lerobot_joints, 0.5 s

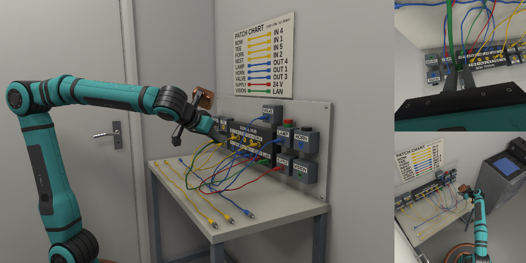R joints 47 -16 113 53 60 -76, 533 -285 218, 80 15 -59, -18 98 1, 15. Camera 63 -1054 406, 45 88 -18, 89 -46 -3
{"j1.pos": 47.4, "j2.pos": -15.6, "j3.pos": 112.9, "j4.pos": 52.7, "j5.pos": 60.1, "j6.pos": -75.8, "grip.pos": 14}

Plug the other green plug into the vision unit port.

{"j1.pos": 45.4, "j2.pos": -5.1, "j3.pos": 106.9, "j4.pos": 50.0, "j5.pos": 43.5, "j6.pos": -67.4, "grip.pos": 0}
